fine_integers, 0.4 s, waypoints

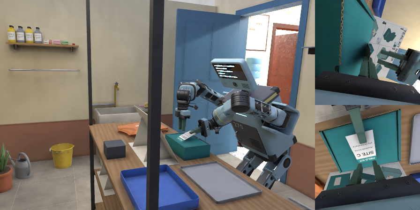R 604 1 156, 0 0 -100, -1 100 0, 30. L 531 2 118, 95 0 -31, 31 0 95, 0. Base. Camera 1298 1266 560, -38 -91 -18, -92 38 3
60400,63,15579,-126,31379,45,3012,53089,203,11829,14363,14329,10460,40,0,0,0

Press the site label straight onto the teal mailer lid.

60427,-108,9569,-107,31385,59,3012,52706,206,10196,14372,14341,10454,0,15,-17,1
